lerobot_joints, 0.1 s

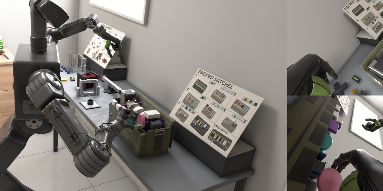R joints 47 57 -88 126 -67 -35 41, 457 -81 176, 99 11 -5, -10 98 20, 55, tips 15 8 125, 24 78 126, 6 78 126, -10 43 55, -22 42 51. L joints 97 88 -65 121 87 -75 27, 418 355 362, 17 -4 -99, -97 15 -17, 14, tips 15 -26 124, 15 -68 125, 6 -43 74, -10 -40 66, -22 -39 59. Torso joints 429. Base. Camera 44 -1255 814, 31 87 -38, 95 -29 12
{"right_j1.pos": 47.3, "right_j2.pos": 57.0, "right_j3.pos": -88.3, "right_j4.pos": 126.4, "right_j5.pos": -66.9, "right_j6.pos": -35.4, "right_j7.pos": 40.5, "right_grip.pos": 57, "right_thumb_x.pos": 14.7, "right_thumb_y.pos": 8.0, "right_thumb_z.pos": 124.6, "right_index_x.pos": 23.9, "right_index_y.pos": 77.9, "right_index_z.pos": 125.6, "right_middle_x.pos": 6.3, "right_middle_y.pos": 77.6, "right_middle_z.pos": 125.8, "right_ring_x.pos": -10.0, "right_ring_y.pos": 43.3, "right_ring_z.pos": 55.4, "right_little_x.pos": -21.8, "right_little_y.pos": 41.5, "right_little_z.pos": 50.9, "left_j1.pos": 97.4, "left_j2.pos": 87.8, "left_j3.pos": -65.4, "left_j4.pos": 121.3, "left_j5.pos": 86.9, "left_j6.pos": -74.6, "left_j7.pos": 27.1, "left_grip.pos": 15, "left_thumb_x.pos": 15.2, "left_thumb_y.pos": -26.3, "left_thumb_z.pos": 123.9, "left_index_x.pos": 15.3, "left_index_y.pos": -67.5, "left_index_z.pos": 125.1, "left_middle_x.pos": 6.3, "left_middle_y.pos": -43.4, "left_middle_z.pos": 73.9, "left_ring_x.pos": -9.8, "left_ring_y.pos": -40.1, "left_ring_z.pos": 65.9, "left_little_x.pos": -21.5, "left_little_y.pos": -39.3, "left_little_z.pos": 59.2, "t1.pos": 428.8, "forward.pos": 0.0, "left.pos": 0.0, "turn_left.pos": 0.0}

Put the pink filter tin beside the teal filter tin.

{"right_j1.pos": 48.4, "right_j2.pos": 56.9, "right_j3.pos": -88.1, "right_j4.pos": 123.9, "right_j5.pos": -73.6, "right_j6.pos": -29.8, "right_j7.pos": 43.3, "right_grip.pos": 42, "right_thumb_x.pos": 16.1, "right_thumb_y.pos": 29.2, "right_thumb_z.pos": 122.6, "right_index_x.pos": 22.8, "right_index_y.pos": 68.1, "right_index_z.pos": 124.4, "right_middle_x.pos": 5.9, "right_middle_y.pos": 65.4, "right_middle_z.pos": 123.3, "right_ring_x.pos": -10.2, "right_ring_y.pos": 43.7, "right_ring_z.pos": 55.2, "right_little_x.pos": -21.4, "right_little_y.pos": 41.5, "right_little_z.pos": 50.9, "left_j1.pos": 97.4, "left_j2.pos": 87.9, "left_j3.pos": -65.4, "left_j4.pos": 121.3, "left_j5.pos": 86.9, "left_j6.pos": -74.6, "left_j7.pos": 27.1, "left_grip.pos": 15, "left_thumb_x.pos": 15.2, "left_thumb_y.pos": -27.0, "left_thumb_z.pos": 123.9, "left_index_x.pos": 15.1, "left_index_y.pos": -67.2, "left_index_z.pos": 125.0, "left_middle_x.pos": 6.2, "left_middle_y.pos": -43.6, "left_middle_z.pos": 74.1, "left_ring_x.pos": -9.9, "left_ring_y.pos": -40.8, "left_ring_z.pos": 65.2, "left_little_x.pos": -21.4, "left_little_y.pos": -39.1, "left_little_z.pos": 59.2, "t1.pos": 428.8, "forward.pos": 0.0, "left.pos": 0.0, "turn_left.pos": 0.0}
